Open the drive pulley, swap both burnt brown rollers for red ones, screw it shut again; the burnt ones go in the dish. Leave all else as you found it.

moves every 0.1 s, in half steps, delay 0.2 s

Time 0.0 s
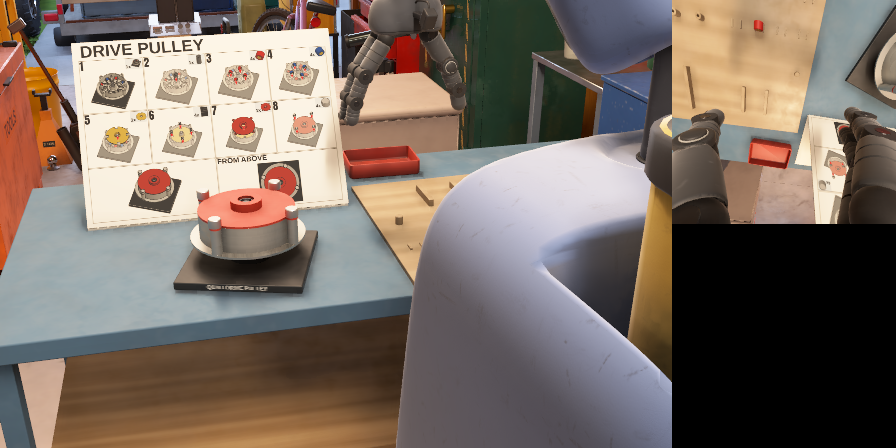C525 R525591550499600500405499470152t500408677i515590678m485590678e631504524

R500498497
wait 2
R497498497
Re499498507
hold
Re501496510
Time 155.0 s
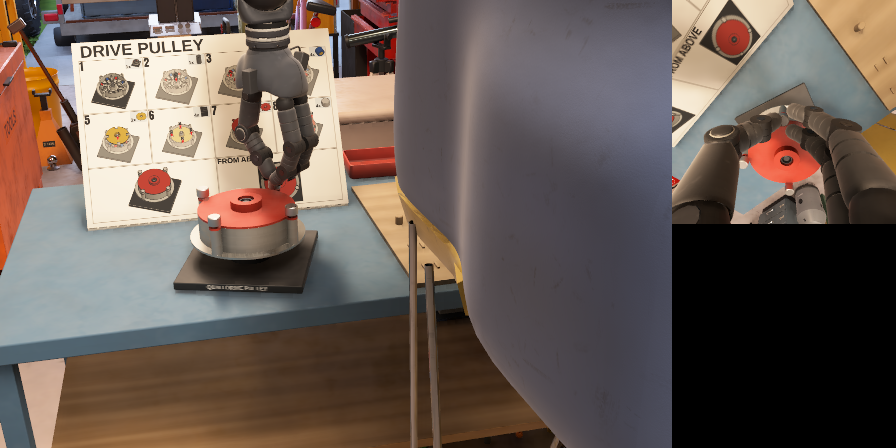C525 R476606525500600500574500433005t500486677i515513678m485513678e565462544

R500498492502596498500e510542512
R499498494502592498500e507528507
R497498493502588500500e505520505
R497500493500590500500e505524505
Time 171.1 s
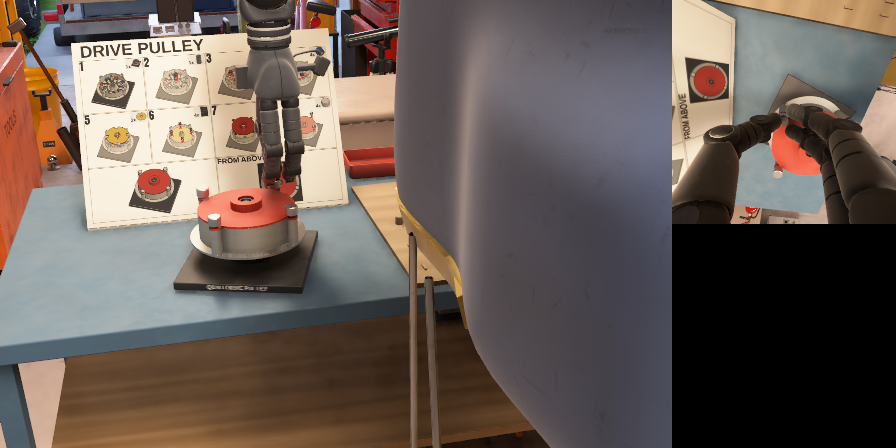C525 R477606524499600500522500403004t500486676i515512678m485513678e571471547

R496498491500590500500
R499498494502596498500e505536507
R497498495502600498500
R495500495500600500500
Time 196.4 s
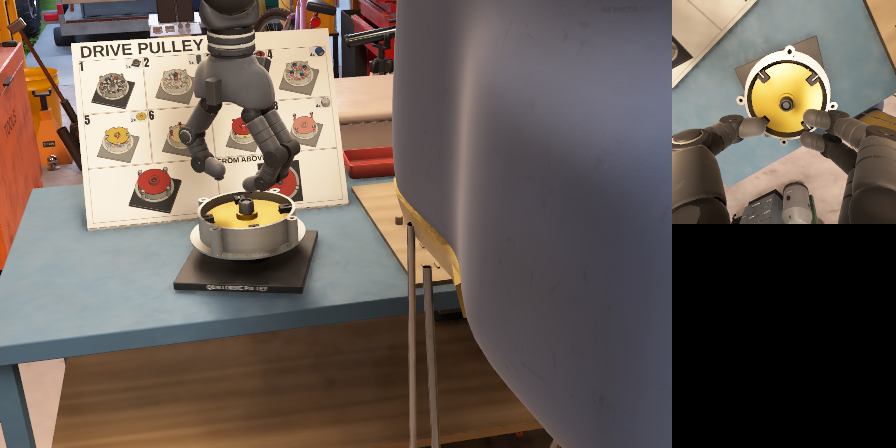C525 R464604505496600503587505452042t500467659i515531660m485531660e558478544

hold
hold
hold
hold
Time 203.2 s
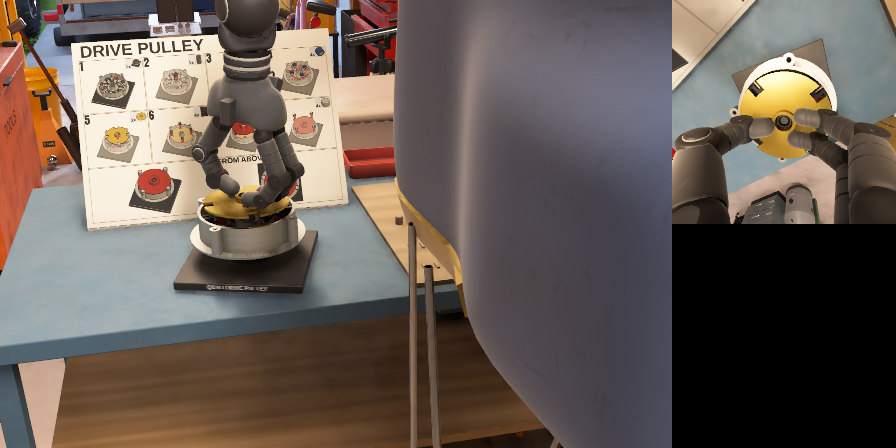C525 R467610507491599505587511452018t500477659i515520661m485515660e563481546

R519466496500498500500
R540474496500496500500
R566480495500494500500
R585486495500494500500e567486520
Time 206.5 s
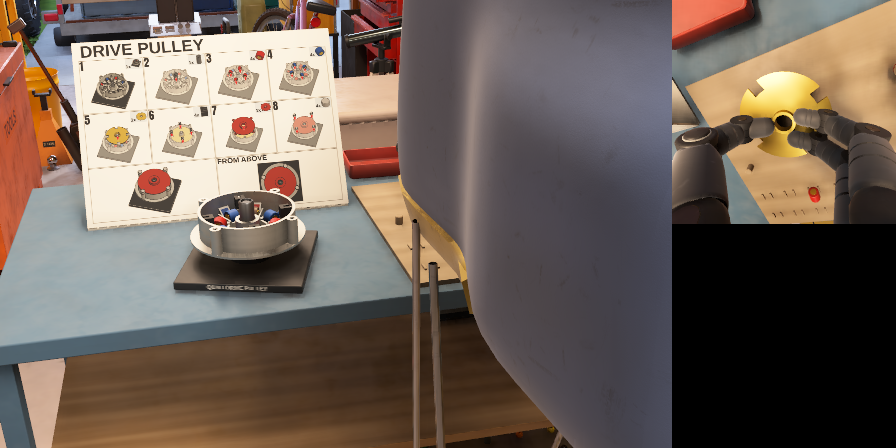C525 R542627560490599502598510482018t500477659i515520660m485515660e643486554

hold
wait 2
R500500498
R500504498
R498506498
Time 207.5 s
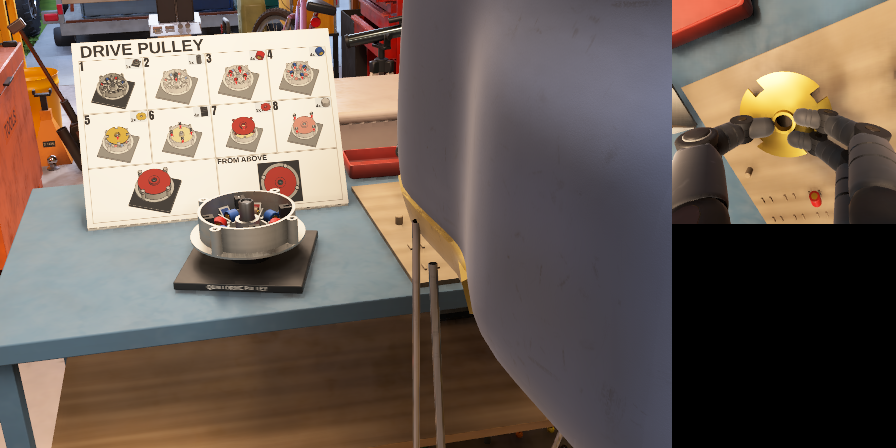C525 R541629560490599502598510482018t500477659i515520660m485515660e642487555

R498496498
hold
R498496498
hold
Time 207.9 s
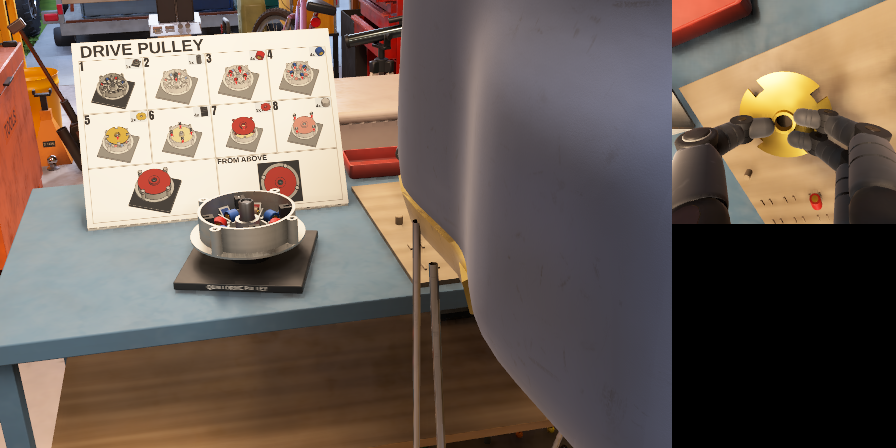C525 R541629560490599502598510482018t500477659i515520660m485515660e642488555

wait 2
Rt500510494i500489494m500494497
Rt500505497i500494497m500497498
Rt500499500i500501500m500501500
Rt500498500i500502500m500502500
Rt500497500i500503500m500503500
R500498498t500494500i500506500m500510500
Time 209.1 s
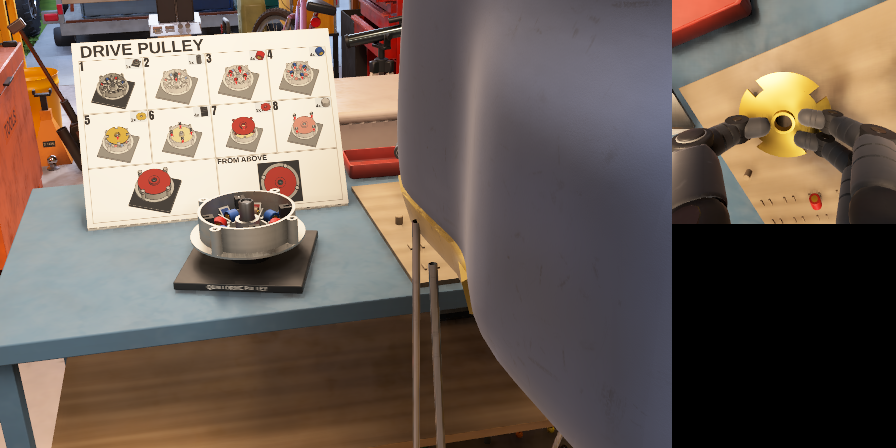C525 R541629561490599502598510482030t500472659i515525660m485523660e642488555

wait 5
R498492498
R498482498
R498466498
R498450498
R498450498
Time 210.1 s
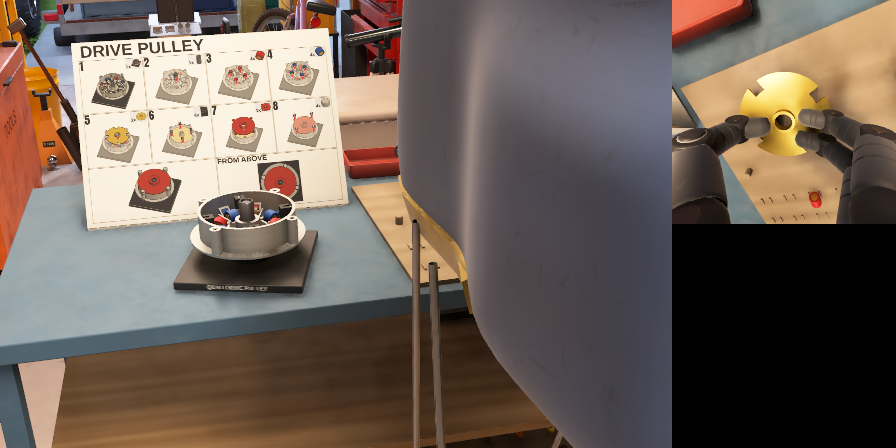C525 R541628561490599502598510482031t500472659i515526660m485525660e643487555

R499462496
R499478496
hold
hold
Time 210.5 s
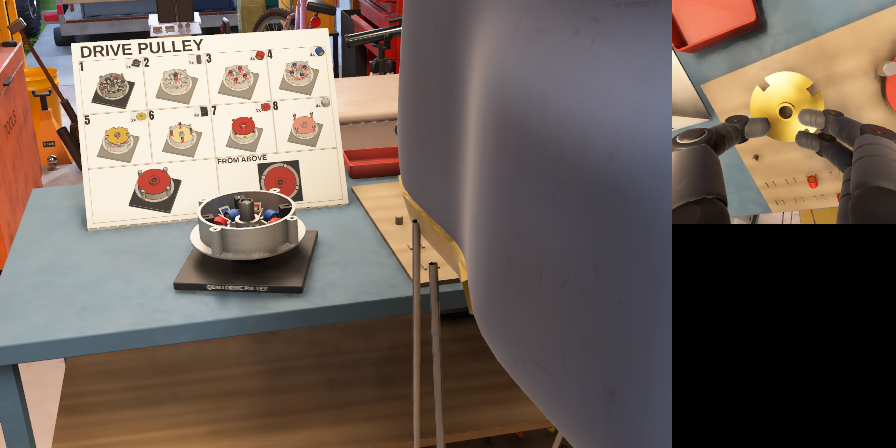C525 R542619560490599502598511482031t500472659i515526660m485525660e645482554

hold
Rt500500502i500497501m500498501
Rt500515506i500489504m500500506
Rt500513508m500514506
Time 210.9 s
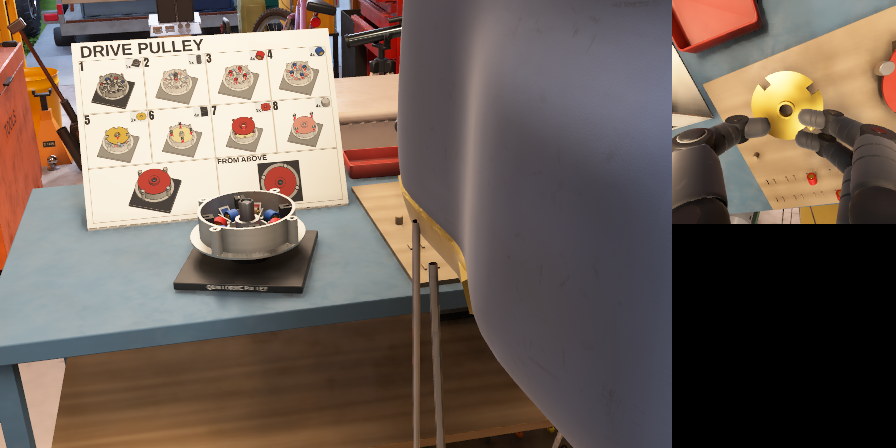C525 R541618560490599502598510482031t500472659i515526660m485525660e645481554

Rt500516505i500489503m500513506
Rt500516501i500489503m500522505
Rt500512499i500489502m500520503
Rt500506500i500489502m500517503
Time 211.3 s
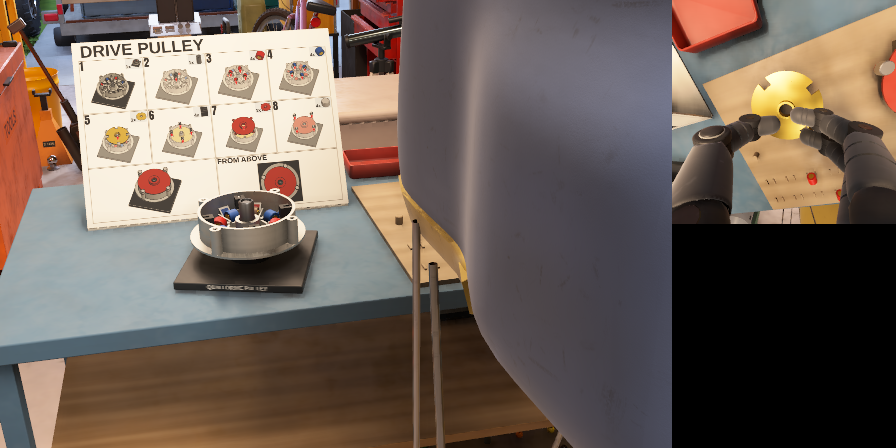C525 R542618560490599502598510482017t500486667i515515665m485535667e645481554

Ri500495504m500513503
Rt500502500i500498504m500509503
Rt500502500i500502505m500509502
Rt500500502i500504505m500509502
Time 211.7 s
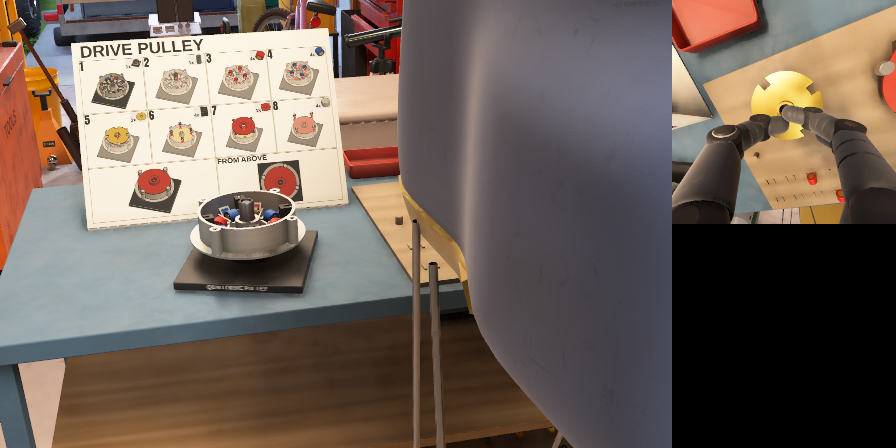C525 R541618560490599502598510482013t500495667i515507669m485554671e645481554

Rt500496506i500505505m500509502
Rt500493507m500508501
R496496497m500509501
R496488491m500509501
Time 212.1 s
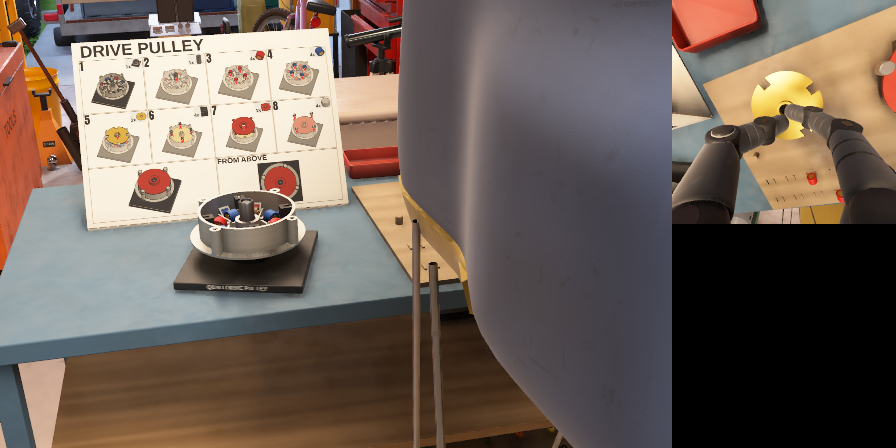C525 R541618560490599502598510482023t500494671i515511676m485568675e645481554

R492478478m500508501
R484468450502498498500m500509500e484480501
R475464423505498497500m500509499e467476503
R465460399505498495500m500509498e450476506
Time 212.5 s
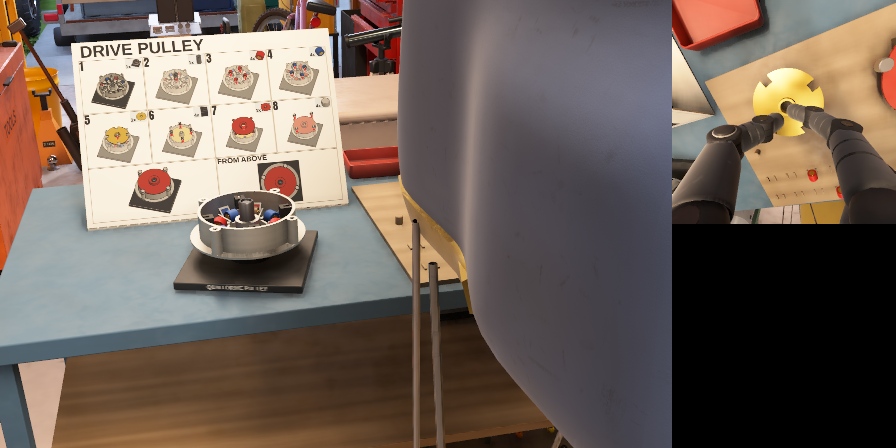C525 R541616559490599502598511482035t500489676i515513678m485579676e645480554

R459460381505498495500m500509498e435478507
R454460376505498495500m500508498e419476506
R449462379503498495500m500507499e403476505
R433464388503498495500m500507498e378476500
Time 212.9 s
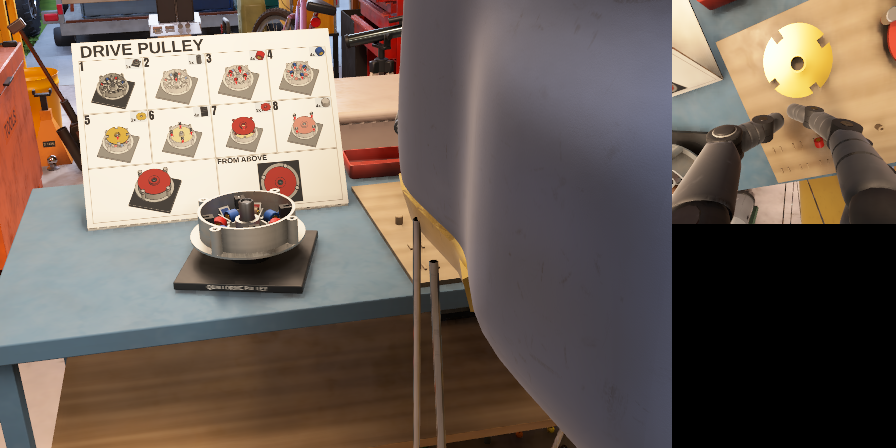C525 R534609539492600506598509484041t500489676i515513678m485590675e634474555

R414468401506496493500m500507498e356476495
R393476423506496493500m500507497e342484484
R378482449507498493500m500507497e344488477
R369492474505498495500m500507497e359500472
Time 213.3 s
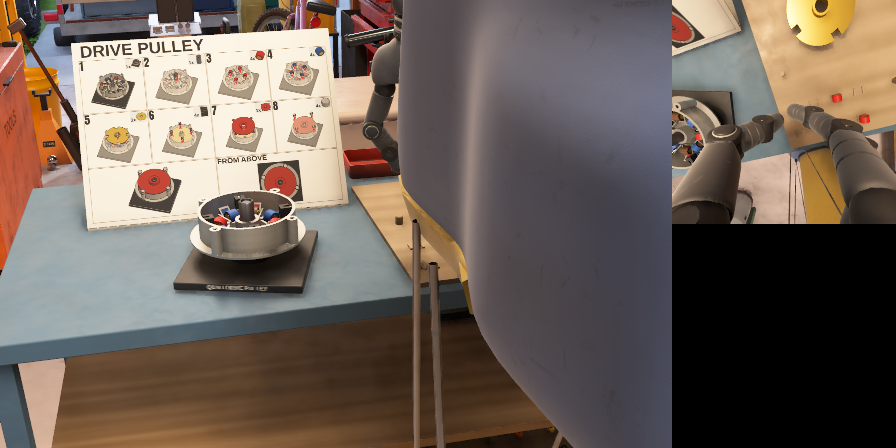C525 R521602516495599509599506486045t500489676i515513678m485600672e607469555

R367496492505498497500e372502466
R367502504507498497500
R370506508507498497500
R386518508505498497500
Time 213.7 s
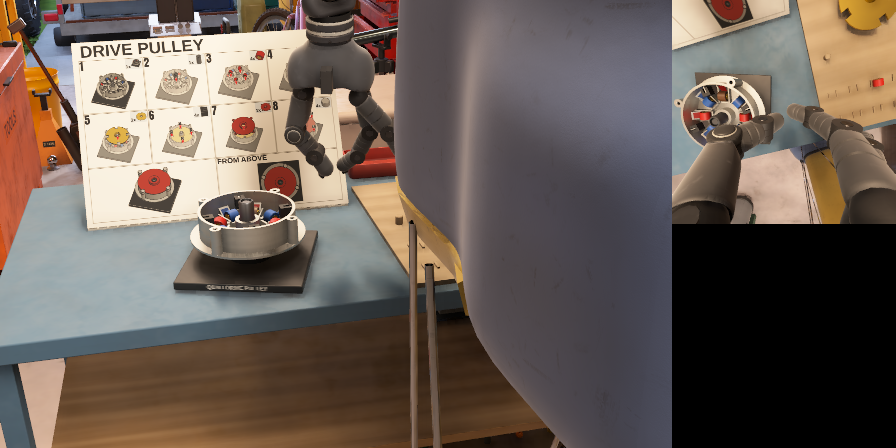C525 R494600510500599513599502488050t500489676i515513678m485609669e575467548

R409530508504498499500
R446534505504498501500
R479528502
R498516500
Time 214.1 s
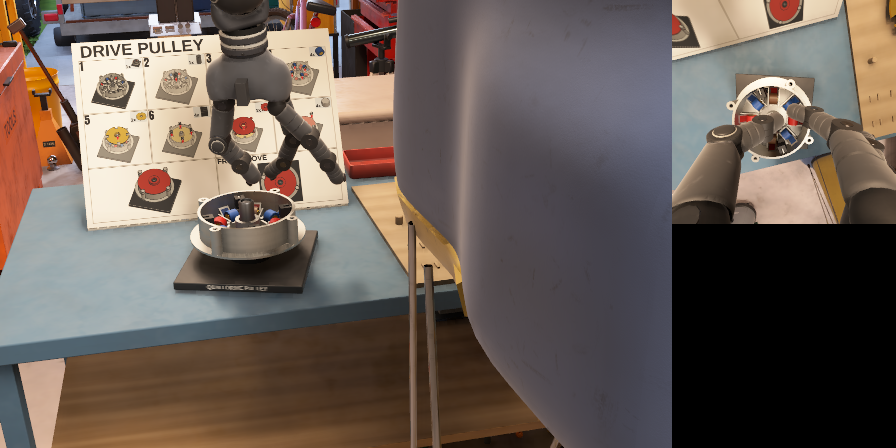C525 R470604512503599516599499489050t500488676i515513678m485609668e553471540

hold
hold
hold
hold
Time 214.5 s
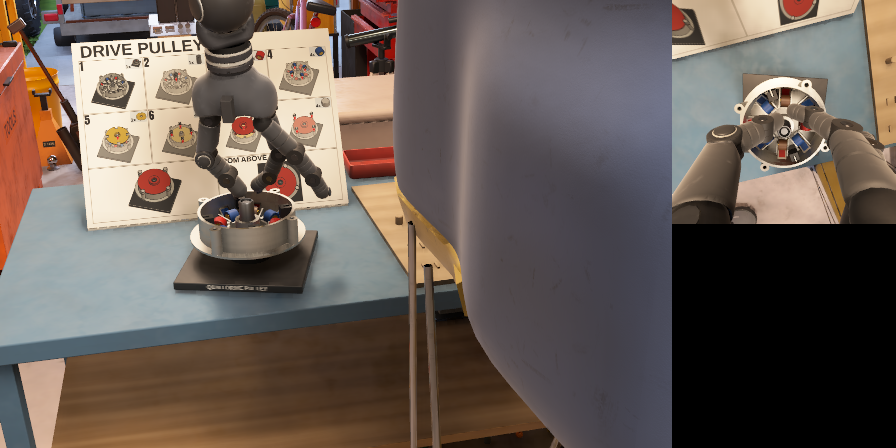C525 R467608512502599517599500489050t500488676i515513678m485609669e550474539

hold
hold
R502498498
hold
hold
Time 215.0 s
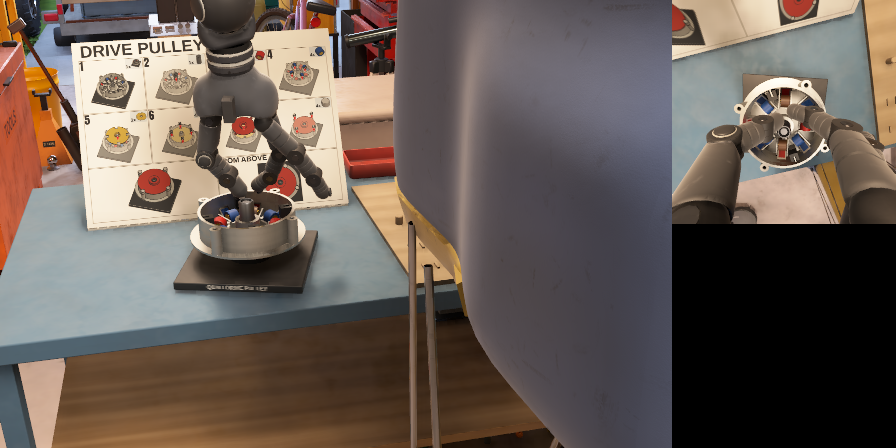C525 R467608512502599517599500489050t500488676i515513678m485609669e551474539

hold
R501502504
R502508509
R502520511
R502528509
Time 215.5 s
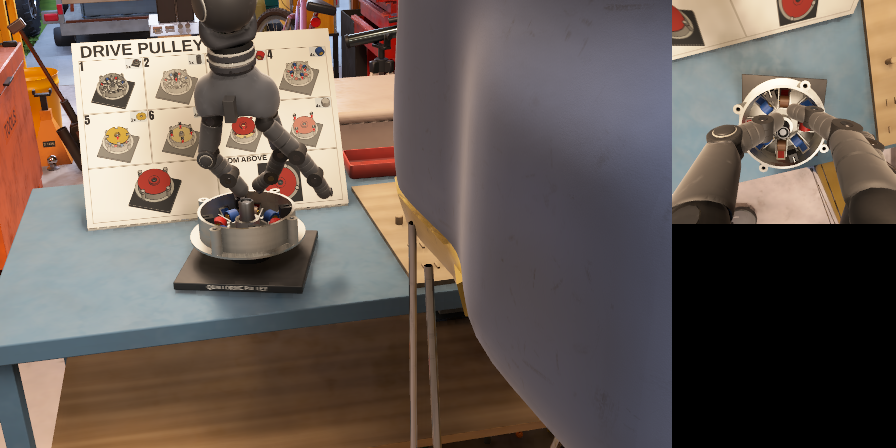C525 R467608513502599517599500489050t500488676i515513678m485609669e551474540

R501526504
R500516500
R499508496
hold
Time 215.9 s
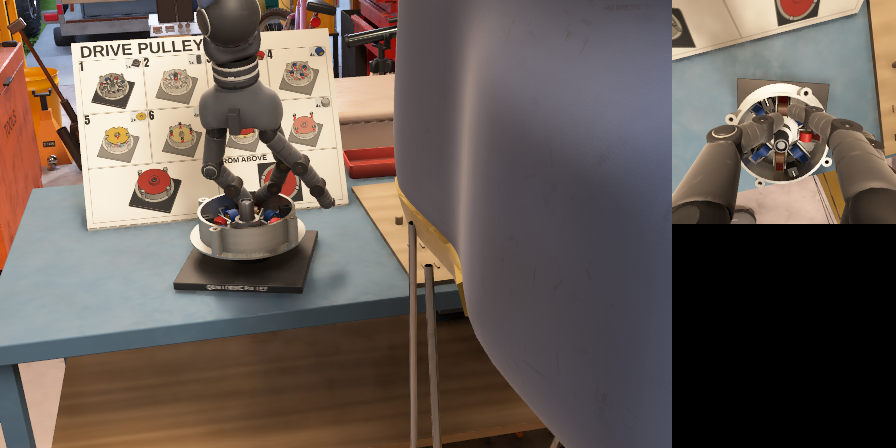C525 R468613515502599517599500489050t500488676i515513678m485609669e551478540

hold
hold
hold
R500500498
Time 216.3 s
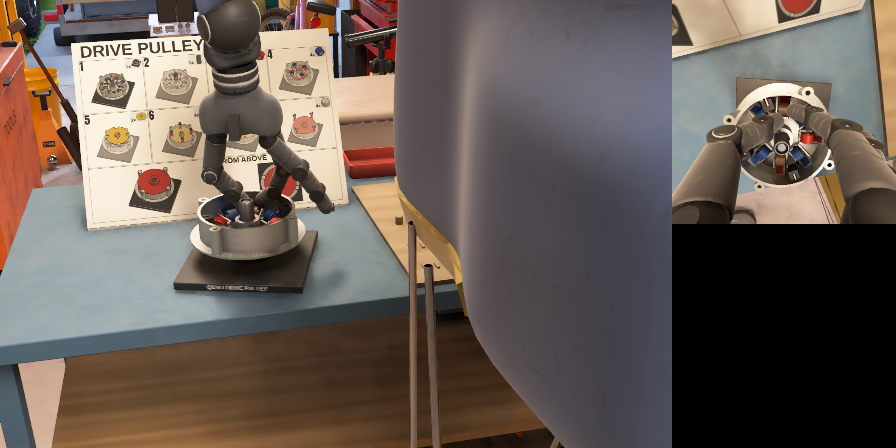C525 R468615515502599517599500489050t500488676i515513678m485609669e551479540

R500504498
R500506498
R498506498
R500496498t500499501
Rt500498501
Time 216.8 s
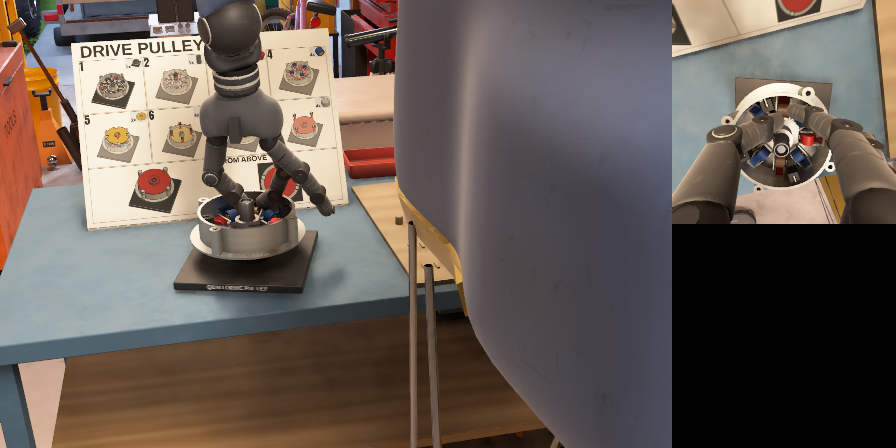C525 R468616515502599517599500489050t500489676i515513678m485609669e551480540

Rt500497502
R498500498
Rt500498500
Rt500499499
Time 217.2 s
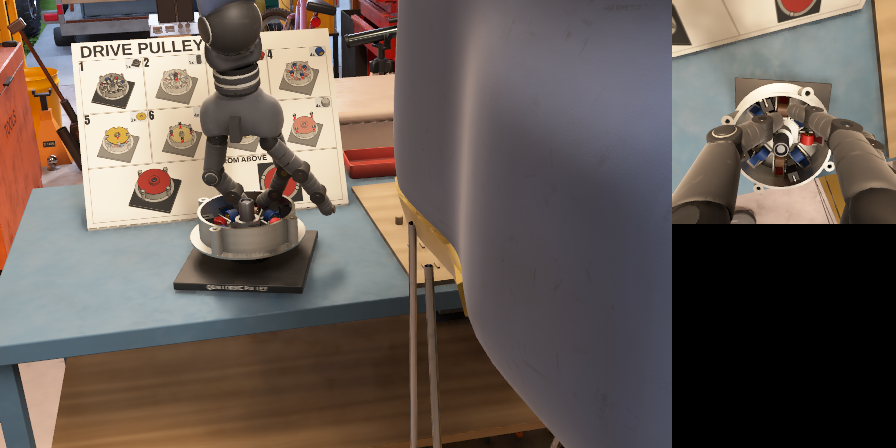C525 R468615515502599517599500489051t500487677i515513678m485609669e551479540

Rt500500499
Rt500502499
R500496498t500503499
hold
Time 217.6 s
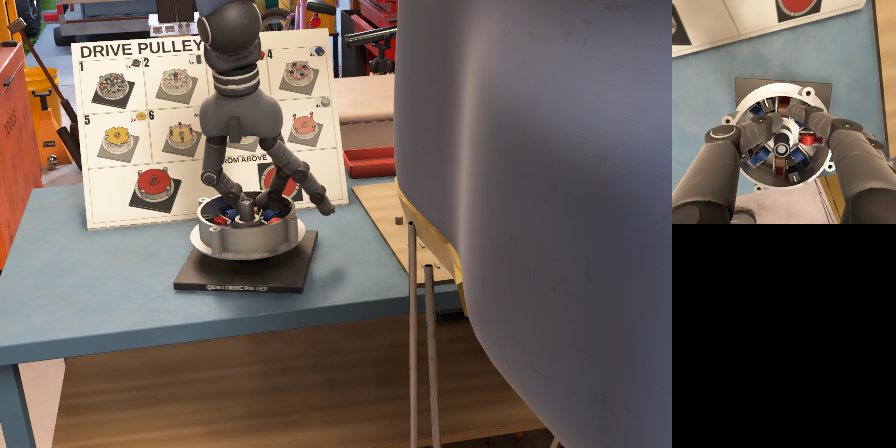C525 R468615515502599517599500489052t500487676i515513678m485609669e551480540

Rt500501500
Rt500499501
hold
Rt500503499i500495498
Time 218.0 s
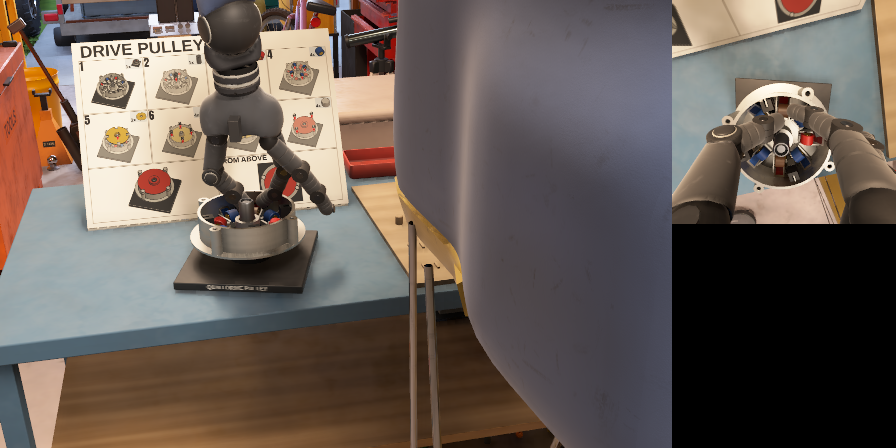C525 R468615515502599517599500489049t500489676i515513678m485609669e551479540

Rt500504498
Ri500495498
Ri500495498
Ri500495498
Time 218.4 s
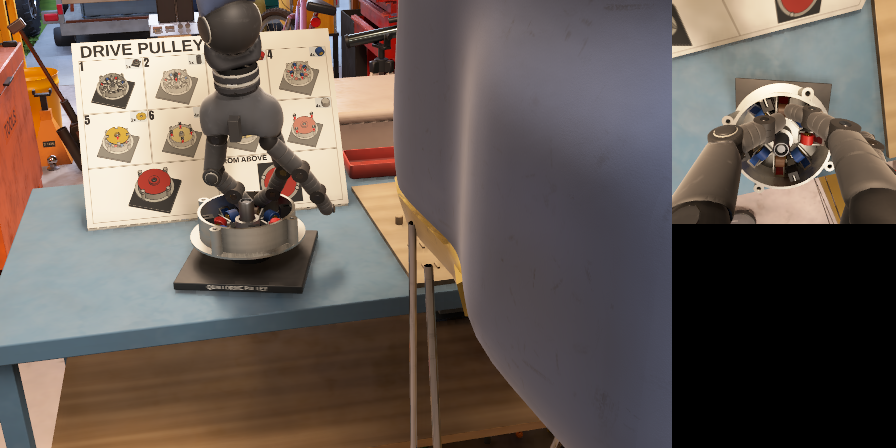C525 R468615515502599517599500489045t500491675i515509676m485609669e551479540

hold
Rt500501500i500495498
Rt500502500
Rt500503499
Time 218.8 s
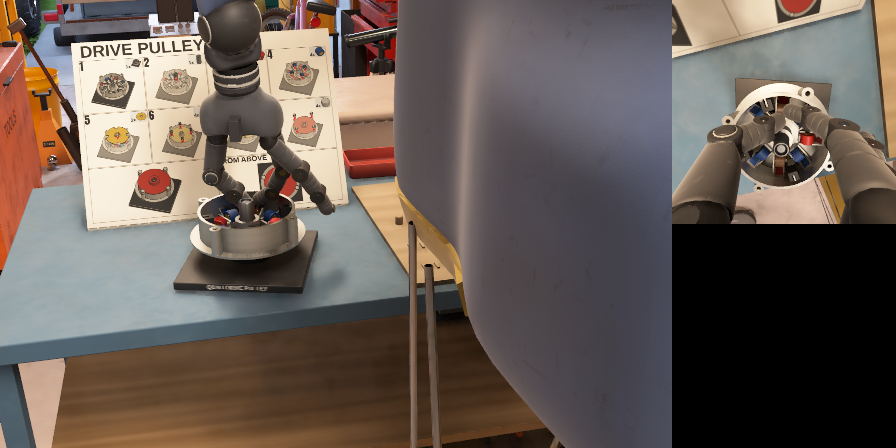C525 R468615515502599517599500489045t500491675i515508676m485609669e551479540

Rt500504499i500495498
Rt500505498
hold
hold
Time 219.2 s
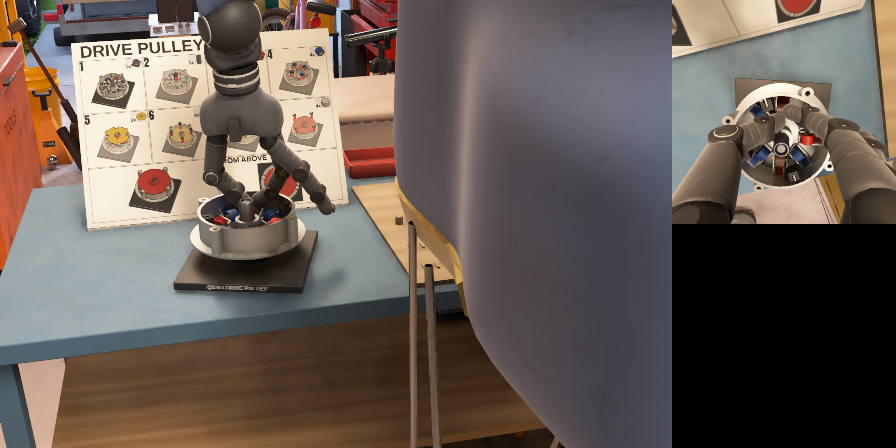C525 R468615515502599517599500489045t500491676i515507676m485609669e551479540

hold
R498498498
R498496498
hold
R500494498
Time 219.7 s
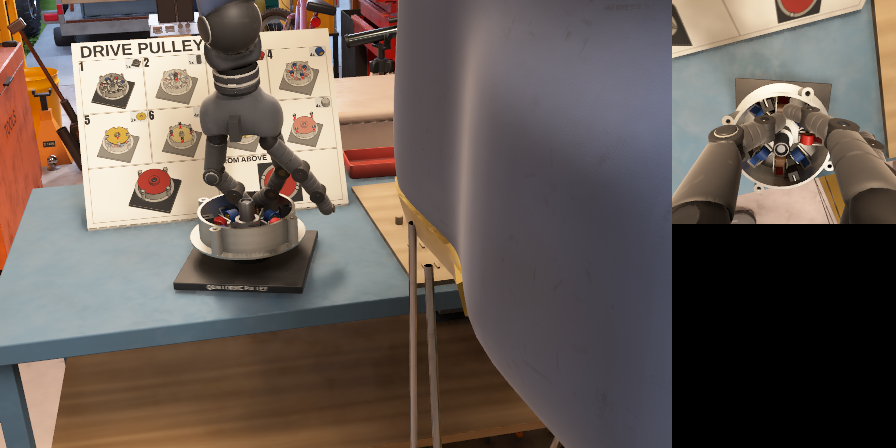C525 R468615515502599517599500489045t500491676i515507676m485609669e551479540

R500492498
R498492498
R499492496
hold
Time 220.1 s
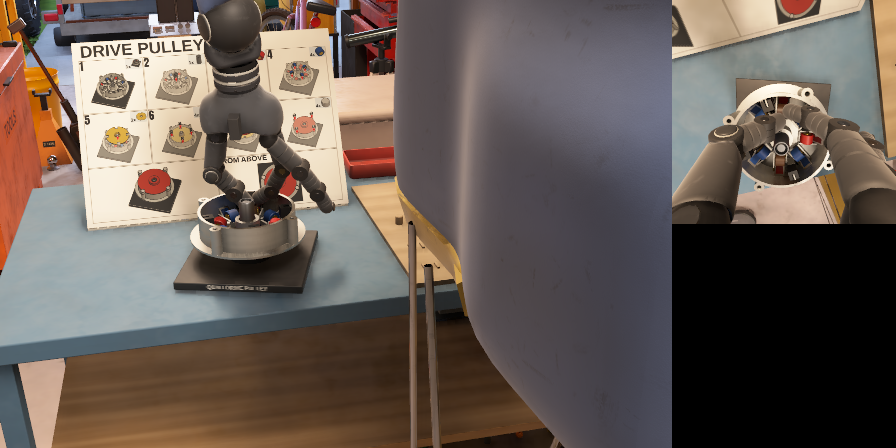C525 R468614515502599517599500489045t500491676i515507676m485609669e551479540

R500496498
hold
hold
R498484498
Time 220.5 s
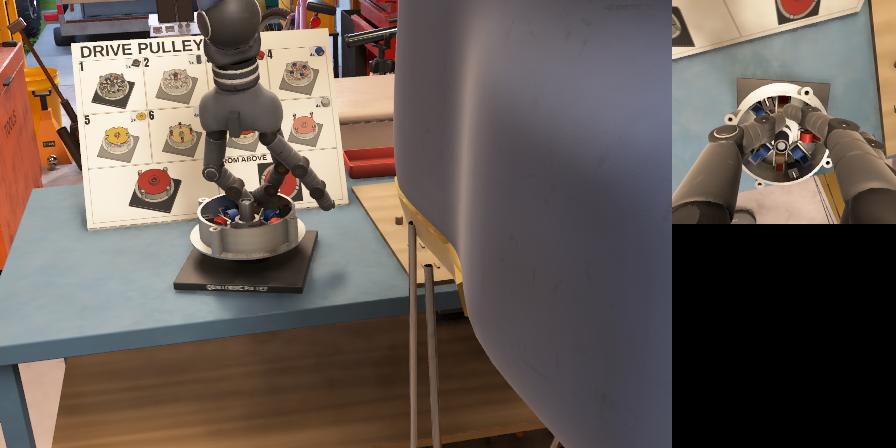C525 R468614515502599517599500489045t500491676i515507676m485609669e552478540

R498470498
R498454498
R502446498
R515452499500504500500
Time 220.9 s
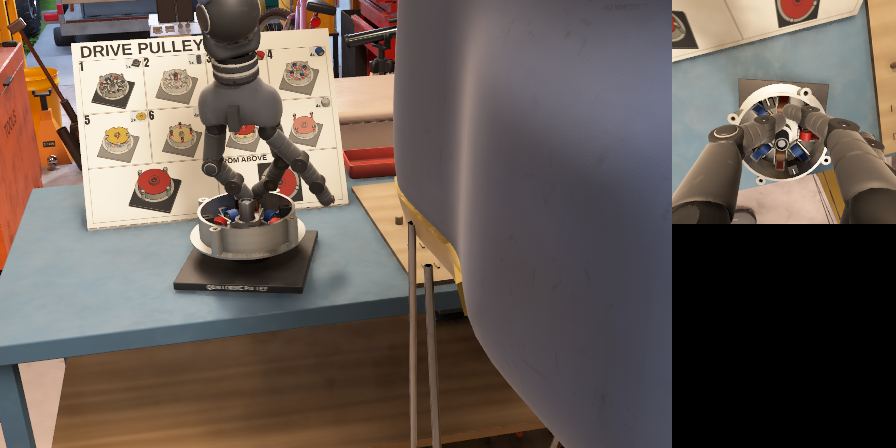C525 R468611515502599517599500489045t500491676i515507676m485609669e552476540

R530466502500508500500e522454502
R560478506498514500500e536444505
R590484510498520500500e565462521
R616490513496528499500e596488538
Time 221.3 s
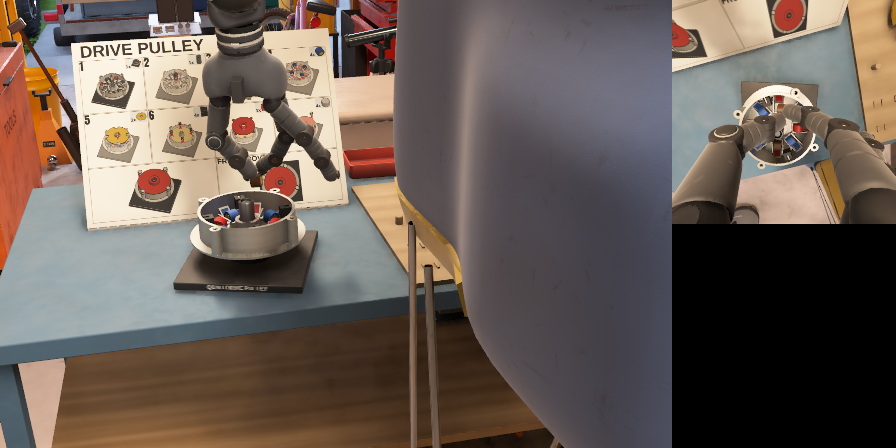C525 R471602515502599517599501487045t500491676i515507676m485609669e556468541

R630492514494532501500e614498541
R633494517494532501500
R633496517496532499500
R630498524496536499500
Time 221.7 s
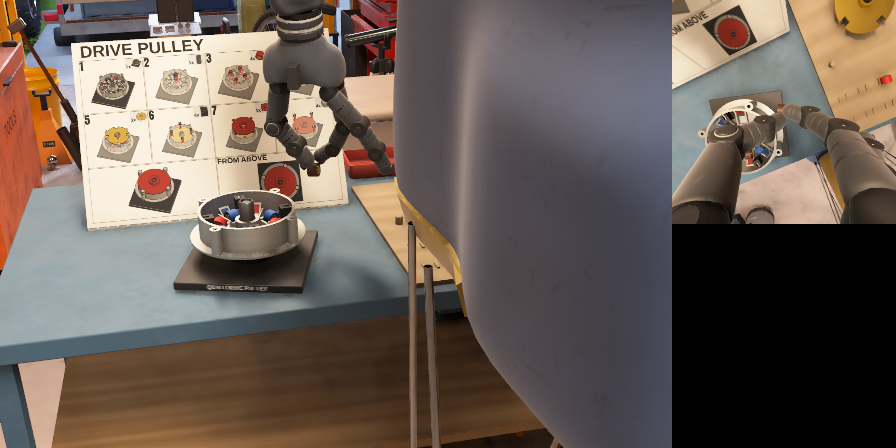C525 R494599518504599514595501468045t500491676i515507676m485609669e574462547

R623500537496538501500e640506522
R612504559494542501500e642508514
R596510581494544501500
R567516603495546503500
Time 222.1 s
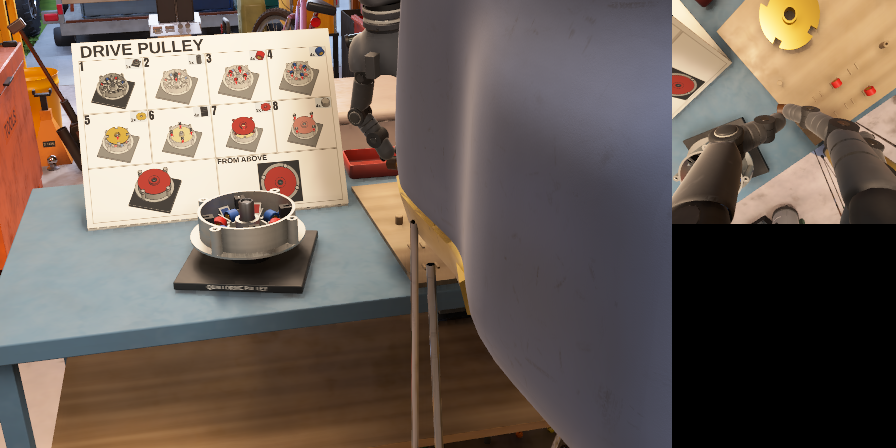C525 R518599522505599511586501448045t500491676i515507676m485609669e603463553

R537520620497544504500
R507522626498540502500e540528504
R484524627498538502500e505528505
R469524624499534504500e482534507
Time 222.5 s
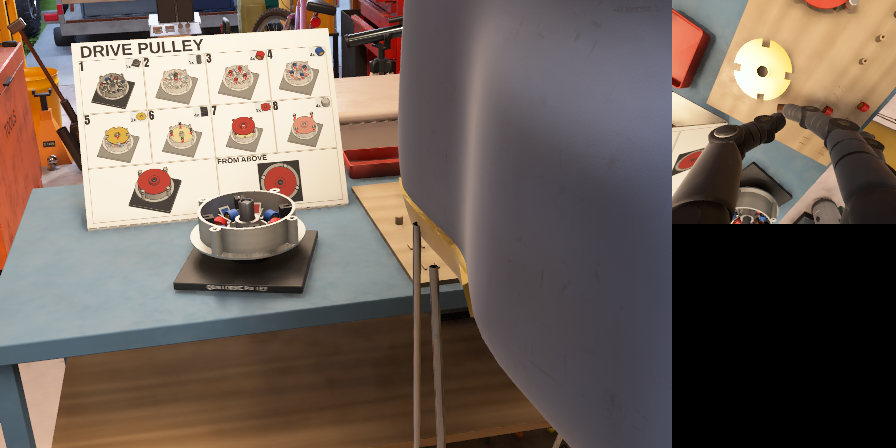C525 R537603545505600504561500421045t500491676i515507676m485609668e627468554

R465524623501532504500e474538507
R463522625503530505500e468548508
R463524621503530505500e460560508
R466524607503526505500e458550506
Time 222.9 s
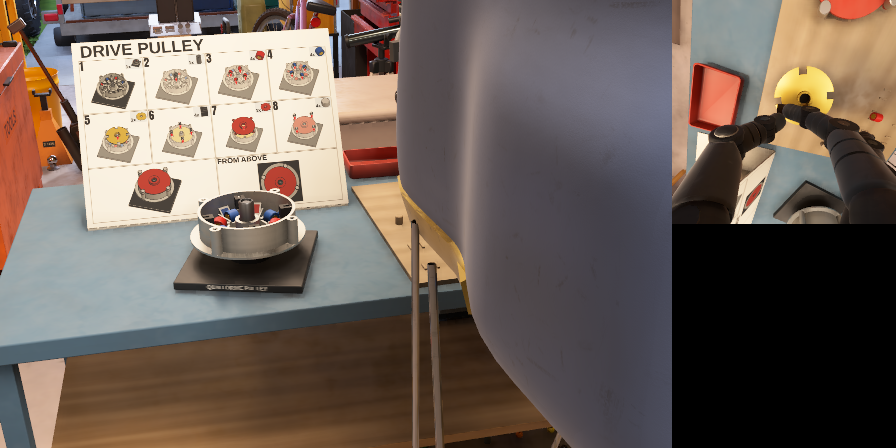C525 R532608572503600500539499408045t500491676i515507676m485609668e625474556

R472522588504522503500
R478518557504514503500
R486512530504508503500
R494508509
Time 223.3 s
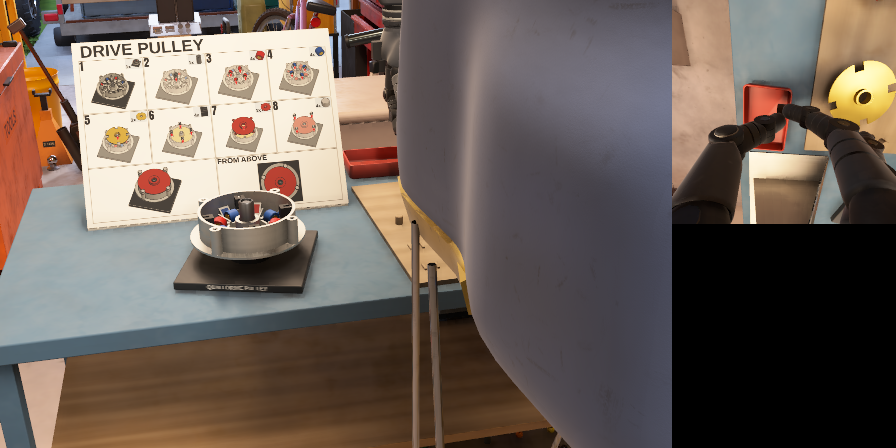C525 R527614594501600499522499402045t500491676i515507676m485609669e616483557

hold
hold
R496496497
hold
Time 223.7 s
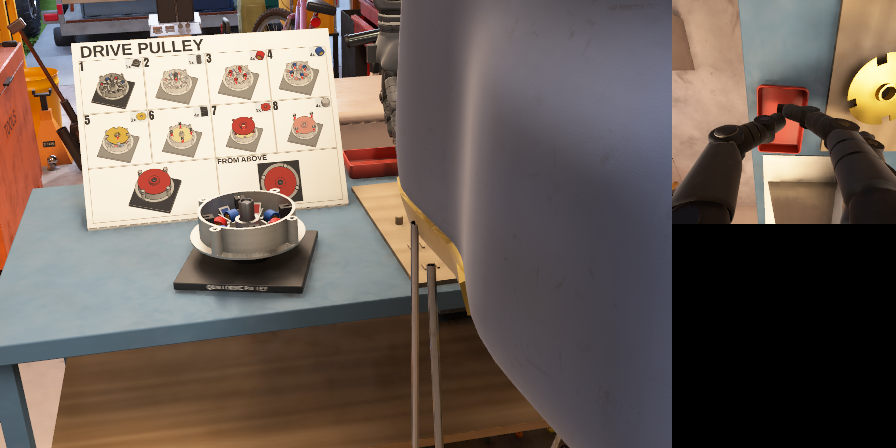C525 R525617600500600500516500401045t500491676i515507676m485609669e614486557

hold
R496496497
hold
R497496495
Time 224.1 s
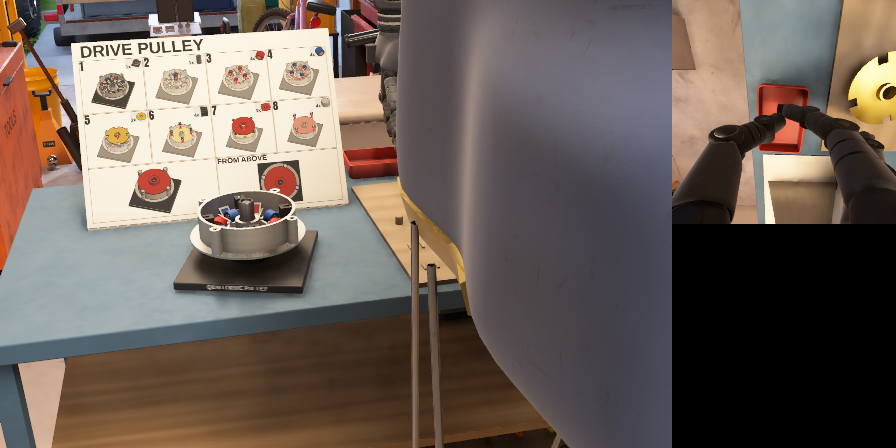C525 R525616600500600500516500401045t500491676i515507676m485609669e614486557

hold
hold
R498496498
R500500498
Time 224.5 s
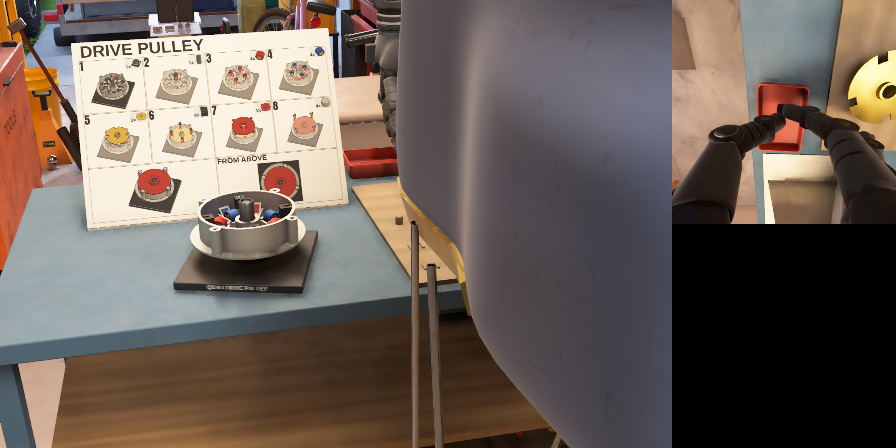C525 R524616600500600500516500401045t500491676i515507676m485609669e614486557

R502508498
R504520501
R504530501
R502532498
R501526496
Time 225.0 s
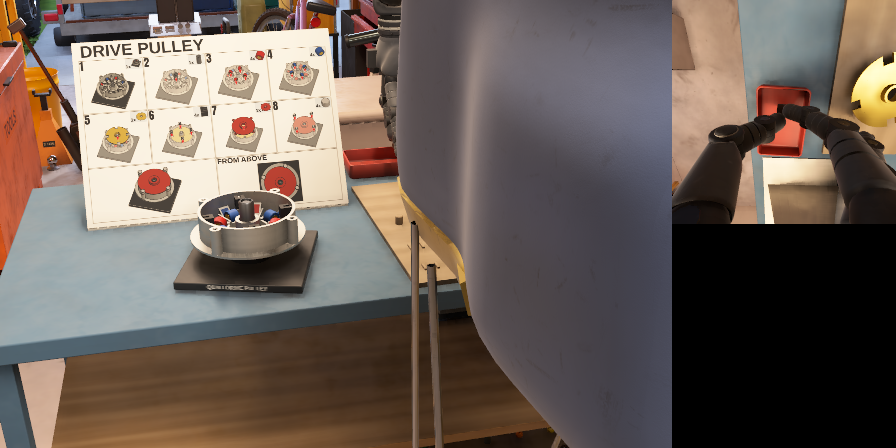C525 R525619601500600500516500401045t500491676i515507676m485609669e614487557

R499512496
R498502498
hold
hold
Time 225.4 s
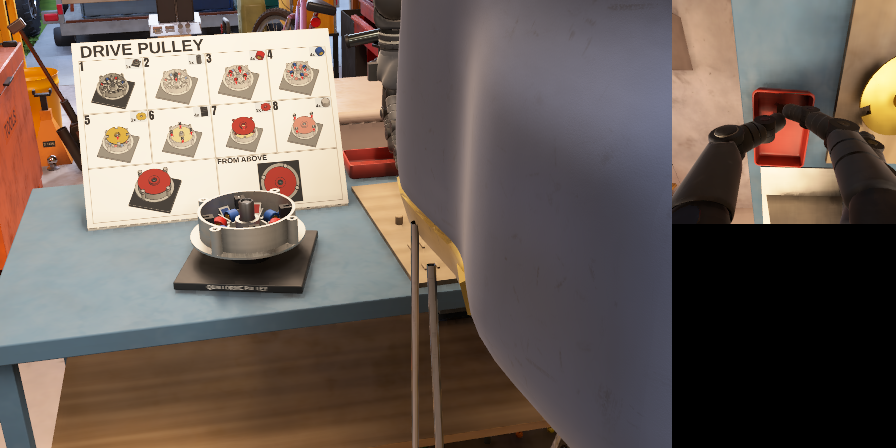C525 R525625601500600500516500401045t500491676i515507676m485609669e613491557

hold
hold
R500498498
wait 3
R498498498
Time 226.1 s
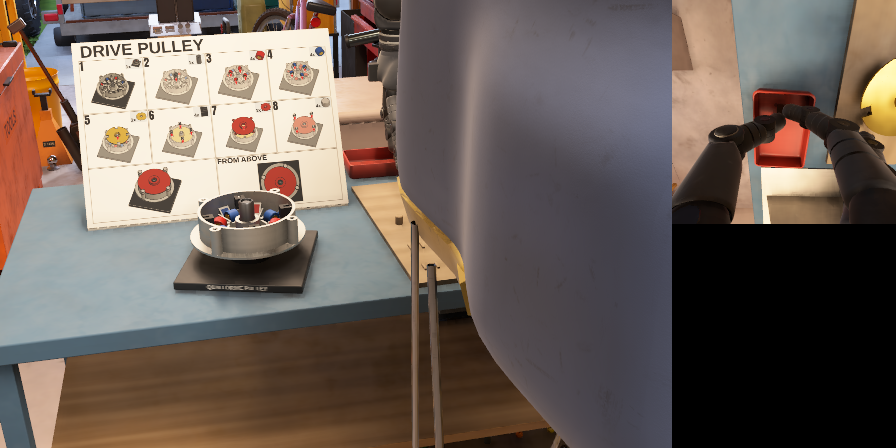C525 R525625601500600500516500401045t500491676i515507676m485609669e613491557

R498502498
R498504498
R501506496
R501508496
R500508498
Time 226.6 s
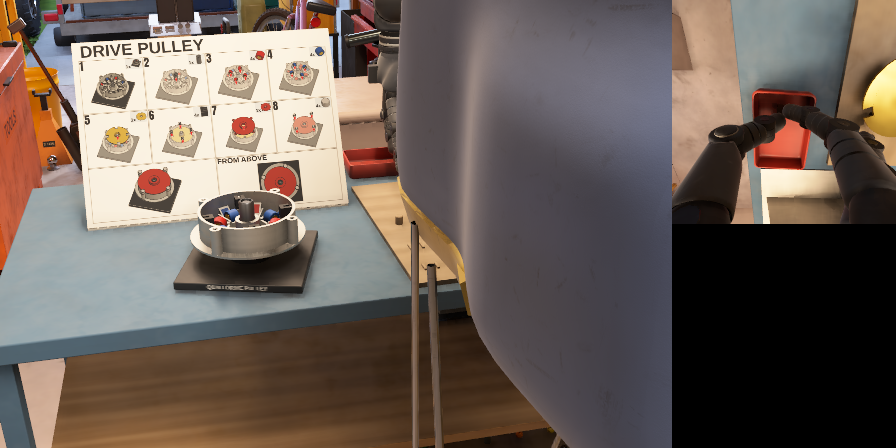C525 R525626601500600500516500401045t500491676i515507676m485609669e613492557

R498496498t500503499i500495498
Ri500495498
hold
hold
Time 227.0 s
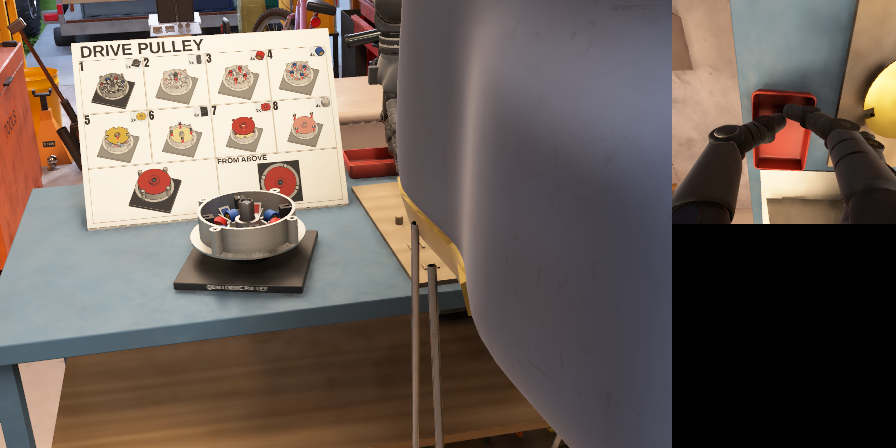C525 R525626601500600500516500401045t500492676i515508676m485609669e613492557

hold
hold
hold
R498496498
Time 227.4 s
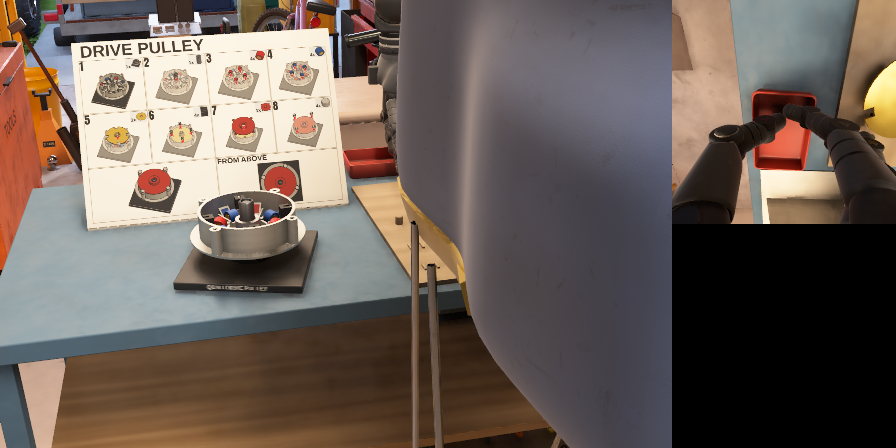C525 R525626601500600500516500401045t500491676i515508676m485609669e613492557

hold
hold
Rt500495501i500505502
hold
